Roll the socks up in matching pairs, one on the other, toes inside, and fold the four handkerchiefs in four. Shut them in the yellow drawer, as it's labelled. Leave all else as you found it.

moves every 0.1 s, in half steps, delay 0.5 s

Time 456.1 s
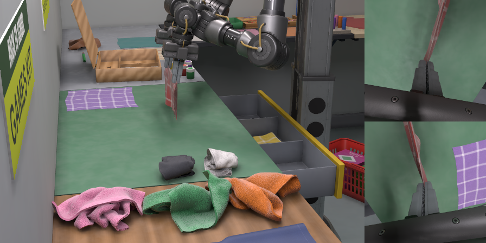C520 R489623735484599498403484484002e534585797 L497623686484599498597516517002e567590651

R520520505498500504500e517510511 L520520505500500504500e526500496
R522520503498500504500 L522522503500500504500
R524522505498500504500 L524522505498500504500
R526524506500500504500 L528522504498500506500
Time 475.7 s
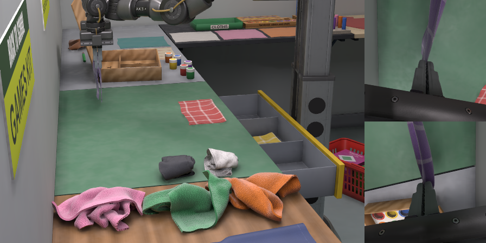C520 R421619775500600500401500483002e495558788 L429619726500600500599500517002e500566710

Re502490500 Le500490500
hold
hold
hold
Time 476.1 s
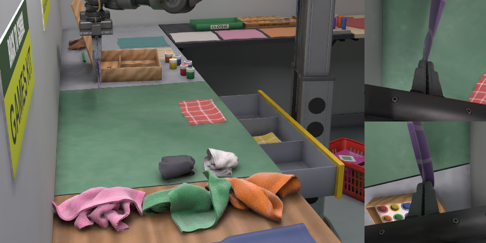C520 R421610775500600500401500483002e495548788 L429610726500600500599500517002e500557710

hold
hold
hold
hold
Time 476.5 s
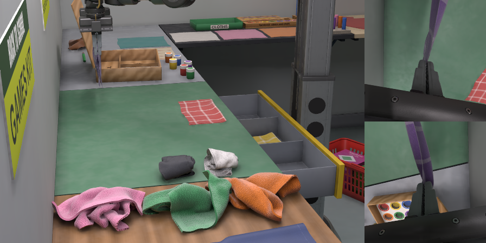C520 R421608775500600500401500483002e495545788 L429608726500600500599500517002e500553710

hold
B500500505
B500500517
B500500534
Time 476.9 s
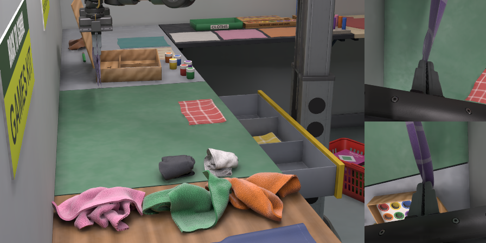C520 R421608775500600500401500483002e495545788 L429608726500600500599500517002e500553710

L502498494 B500500549
R500498492 B500500560
L502500492 B500500566
B500500567
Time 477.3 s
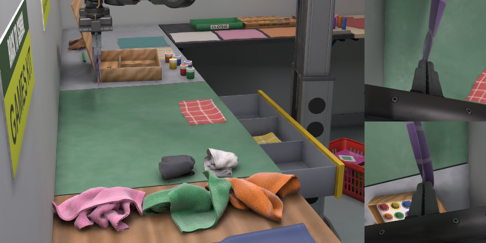C520 R421608774500600500402500483002e495545787 L429608726500600500598500517002e500553710

B500500563
B500500556
B500500544
B500500531
